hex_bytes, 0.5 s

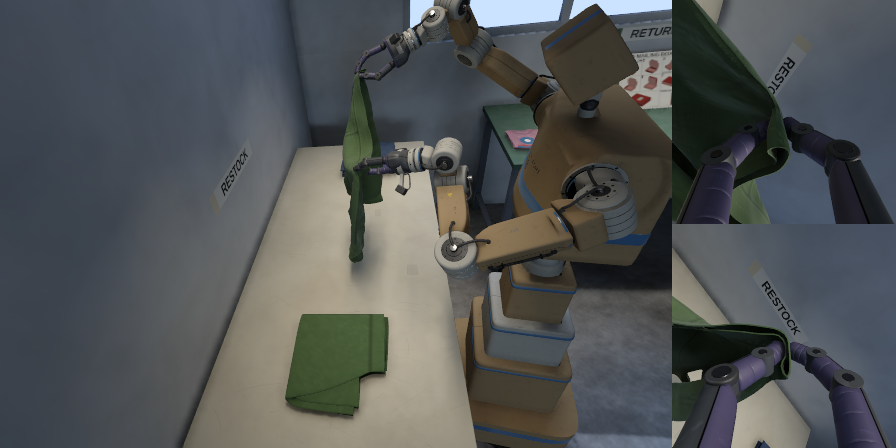R 35 337 1106, -90 43 -4, -36 -69 63, 0, tips 0 -6 147, 0 9 147. L 7 512 858, -89 27 37, -45 -73 -52, 0, tips 0 4 147, 0 -12 148. Base. Camera 1790, -7 63 77, 99 11 0

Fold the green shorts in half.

68F75D7A08877F84DCFFA80080080080080080072EACD72194D8A9BA4FF8800800800800800800800800800
